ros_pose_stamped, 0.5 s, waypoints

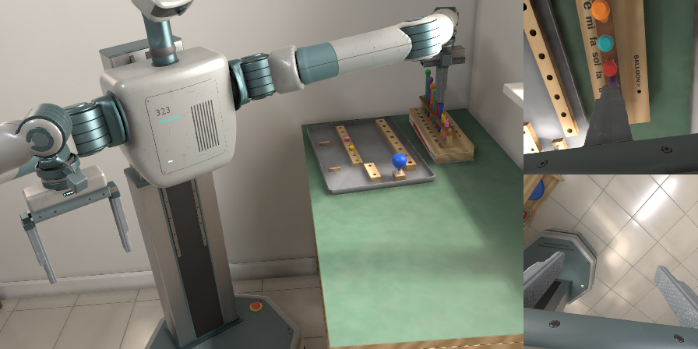R 413 -342 288, 0 0 -100, 0 -100 0, 128. L 153 878 176, 0 0 -100, 53 85 0, 0. Base. Camera 1252 -414 833, -78 42 -48, 52 84 -12
right_pose: {position: {x: 0.4131, y: -0.3422, z: 0.2877}, orientation: {x: 1.000, y: 0.000, z: -0.001, w: 0.001}}
right_gripper: {position: 0.1280}
left_pose: {position: {x: 0.1528, y: 0.8779, z: 0.1755}, orientation: {x: -0.278, y: -0.961, z: 0.002, w: 0.000}}
left_gripper: {position: 0.0000}
base: {forward: 0.0000, left: 0.0000, turn_left: 0.000}

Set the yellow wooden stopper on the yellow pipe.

right_pose: {position: {x: 0.4126, y: -0.3438, z: 0.2877}, orientation: {x: 1.000, y: 0.000, z: -0.001, w: 0.001}}
left_pose: {position: {x: 0.0957, y: 0.7838, z: 0.1806}, orientation: {x: -0.266, y: -0.964, z: -0.001, w: 0.001}}
left_gripper: {position: 0.0360}
base: {forward: -0.0001, left: 0.0001, turn_left: 0.000}
